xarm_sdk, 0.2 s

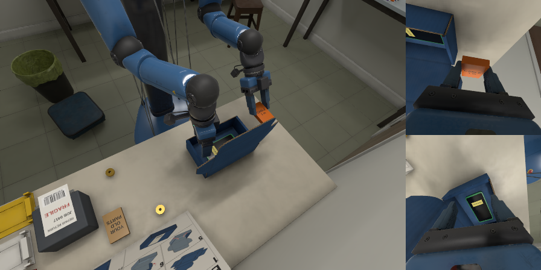R 542 -85 905, 8 2 -100, -97 24 -7, 77. L 526 165 912, 61 0 -79, 0 100 0, 51. Base. Camera 773 -260 1453, -40 30 -87, 51 86 6
right.set_servo_cartesian([542.3, -84.7, 905.0, -175.9, 2.1, -104.0])
right.set_gripper_position(700)
left.set_servo_cartesian([526.1, 165.2, 912.0, -179.7, 37.9, -179.7])
left.set_gripper_position(461)
base.move(0.0, 0.0, 0.0)

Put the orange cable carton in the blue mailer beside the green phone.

right.set_servo_cartesian([539.5, -146.0, 905.7, -173.8, 3.9, -116.2])
right.set_gripper_position(686)
left.set_servo_cartesian([527.0, 133.5, 911.4, -179.8, 37.9, -179.8])
left.set_gripper_position(445)
base.move(0.1, 0.0, 0.0)
